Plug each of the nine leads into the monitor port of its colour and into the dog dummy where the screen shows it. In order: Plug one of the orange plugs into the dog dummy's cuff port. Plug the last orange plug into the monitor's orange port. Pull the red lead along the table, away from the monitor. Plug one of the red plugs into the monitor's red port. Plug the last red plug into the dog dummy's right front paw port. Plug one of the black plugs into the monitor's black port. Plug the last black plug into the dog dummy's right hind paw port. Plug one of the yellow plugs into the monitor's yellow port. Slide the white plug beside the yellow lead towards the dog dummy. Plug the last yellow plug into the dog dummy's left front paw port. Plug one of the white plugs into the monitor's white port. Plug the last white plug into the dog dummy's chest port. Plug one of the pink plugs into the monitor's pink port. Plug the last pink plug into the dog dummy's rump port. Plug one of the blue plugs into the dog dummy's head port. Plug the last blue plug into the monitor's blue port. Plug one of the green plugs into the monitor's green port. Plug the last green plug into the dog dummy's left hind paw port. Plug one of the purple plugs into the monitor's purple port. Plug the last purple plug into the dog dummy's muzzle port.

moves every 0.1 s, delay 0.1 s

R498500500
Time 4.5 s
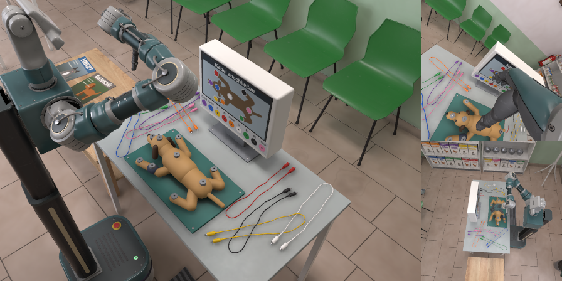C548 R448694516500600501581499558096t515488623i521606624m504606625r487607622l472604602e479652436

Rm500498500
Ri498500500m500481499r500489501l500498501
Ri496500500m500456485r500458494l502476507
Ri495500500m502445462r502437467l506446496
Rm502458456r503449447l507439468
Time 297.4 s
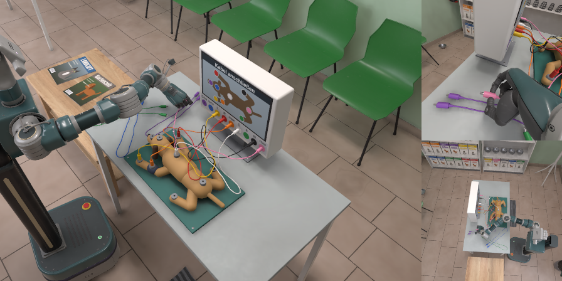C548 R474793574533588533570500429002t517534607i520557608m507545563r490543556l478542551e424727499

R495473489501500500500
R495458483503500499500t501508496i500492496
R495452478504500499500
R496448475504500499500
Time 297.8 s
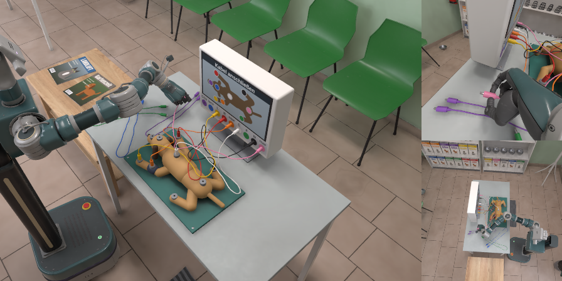C548 R473780569534587536570501429002t517534607i519557608m507545563r490543556l478542551e427717489

R495449473505500500500t501510495i502490495
R493451472505500500500t501511494i502489494
R492453470506500500500t501513493i502488493
R493454466508503501500t502514492i503487492
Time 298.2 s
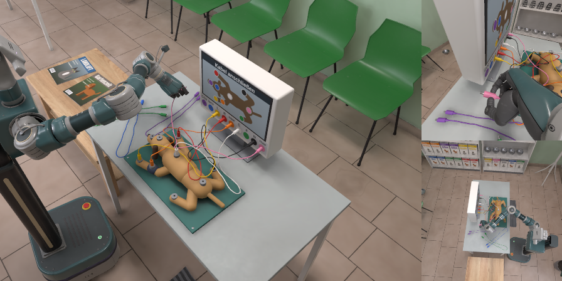C548 R471762559535584541571505429002t517534607i518556608m507545563r490543556l478542551e429708477

R495457463510506503500t502516492i502485491
R497461461511508505500t503514492i498488492
R500466461512510507500t503515491i502486491
R502471463513512508500
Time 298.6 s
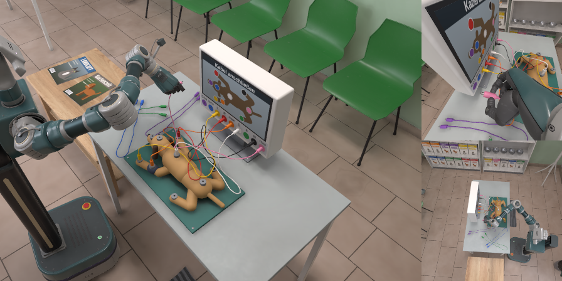C548 R470744545535579550565518426002t517534607i519556608m507545563r490543556l478542551e429701458

R503476466513513509500t502514492i503487492
R503480470512512509500t502510495i502491495
R504483471512512509500t501507497i501493497e496502473
R505485473512512510500e495502475
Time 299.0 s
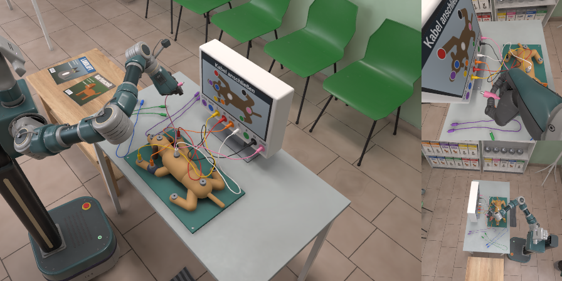C548 R472733529535573559546542422002t517534607i519556608m507545563r490543556l478542551e427701440

R505486474512512510500
R505488475512512510500i502492495
R504490475512512510500
R504492476512511511500
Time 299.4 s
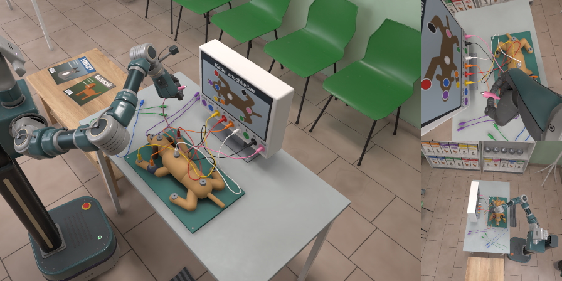C548 R474728519535568565528558424002t517534607i518557609m507545563r490543556l478542551e426703433

R504494477512511512500
R504495478512511512500
R504496478511511512500
R505497478511511512500
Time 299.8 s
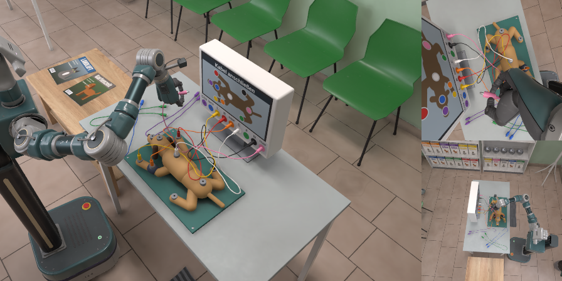C548 R477724508535561571502575434002t517533607i519556608m507545563r490543556l478542551e424707424

R505498479511511512500
R505499479511511512500
R504500480510511512500
R505502480510510513500
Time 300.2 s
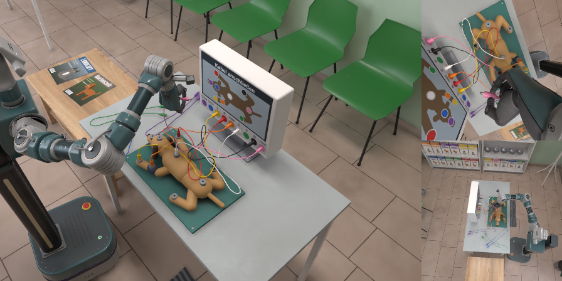C548 R479724499536556575478583449002t517533607i519556608m507545563r490543556l478542551e423711418

R505502480511510513500
R506502480511510513500
R506503480510511513500
R506504481510511513500
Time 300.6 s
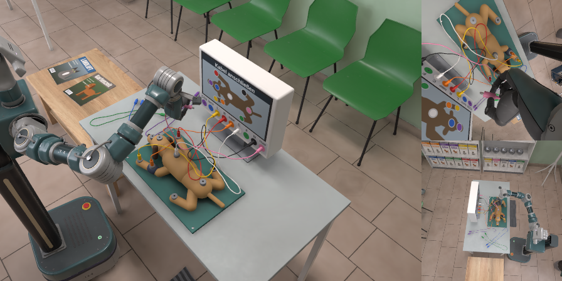C548 R482725491537551577456583466002t517533607i519556608m507545563r490543556l478542551e422715414

R506504481510510513500e495505490
R506505480510510513500e496506491
R507505479510511514500
R507506480510511514500
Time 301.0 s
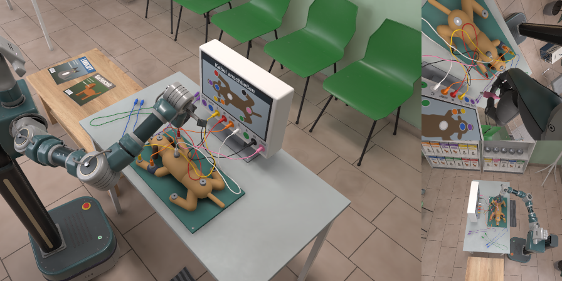C548 R486727482540547579437576486002t517533607i519556608m507545563r490543556l478542551e420718410

R507506480510510513500
R506506479510510513500
R506506478509510514500
R506507478509511514500
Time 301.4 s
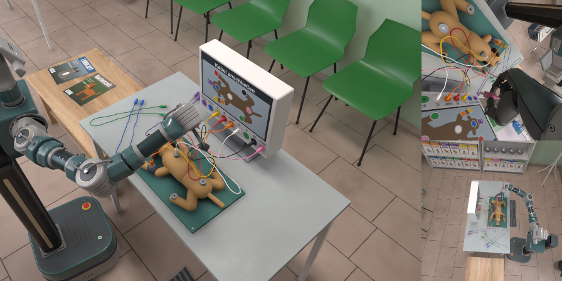C548 R490729474542544579422562507002t517533607i519556608m507545563r490543556l478542551e419721407

R506508480509511514500
R506508479509511514500
R506509479509510514500
R506510480508510514500
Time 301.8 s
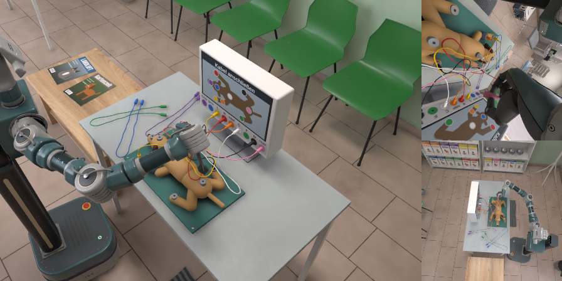C548 R493733466545543578414545524002t517533607i519556608m507545563r490543556l478542551e418724406

R505511482507510515500
R505513484506510516500
R504516486505509516500
R504519490503509517500
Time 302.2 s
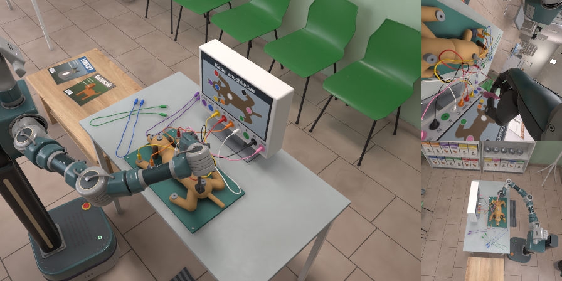C548 R496738458546545577411522540002t517533607i519556608m507545563r490543556l478542551e418727405

R504523492502508518500
R503530494501508517500
R502537494501507515500
R500541496501505509500
